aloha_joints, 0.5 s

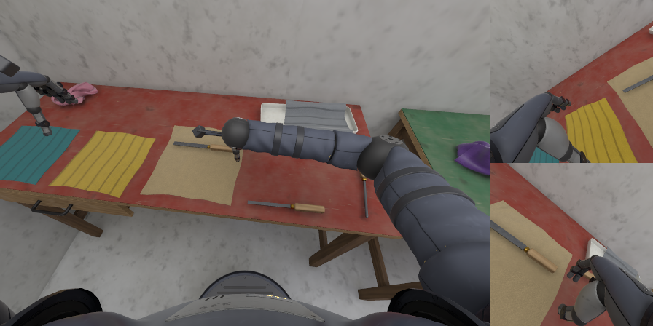R joints 67 14 -85 94 30 -88 87, 553 21 880, 0 0 -100, 99 -12 0, 50, tips 15 14 124, 23 79 126, 6 79 125, -10 40 66, -21 39 59. L joints 64 85 -51 104 79 -69 20, 510 463 1078, 0 0 -100, -100 -2 0, 96, tips 15 12 123, 21 -106 124, 4 -106 125, -13 -107 122, -28 -104 102. Torso joints 705. Base. Head 0 54. Camera 123 0 1407, 58 0 -81, 0 -100 0
[1.121, 1.491, -0.884, 1.821, 1.383, -1.202, 0.357, 1.00, 0.015, 0.012, 0.123, 0.021, -0.106, 0.124, 0.004, -0.106, 0.125, -0.013, -0.107, 0.122, -0.028, -0.104, 0.102, 1.166, 0.237, -1.489, 1.637, 0.529, -1.535, 1.514, 0.52, 0.015, 0.014, 0.124, 0.023, 0.079, 0.126, 0.006, 0.079, 0.125, -0.010, 0.040, 0.066, -0.021, 0.039, 0.059, 0.705, 0.000, 0.000, 0.000, 0.001, 0.948]

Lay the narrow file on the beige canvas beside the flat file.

[1.122, 1.491, -0.883, 1.821, 1.382, -1.204, 0.358, 1.00, 0.015, 0.012, 0.123, 0.021, -0.106, 0.124, 0.004, -0.106, 0.125, -0.013, -0.107, 0.122, -0.028, -0.104, 0.102, 1.114, 0.549, -1.519, 2.072, 0.497, -1.623, 1.605, 0.52, 0.015, 0.014, 0.124, 0.023, 0.079, 0.126, 0.006, 0.079, 0.125, -0.010, 0.040, 0.066, -0.021, 0.040, 0.059, 0.704, 0.000, 0.000, 0.001, -0.001, 0.948]
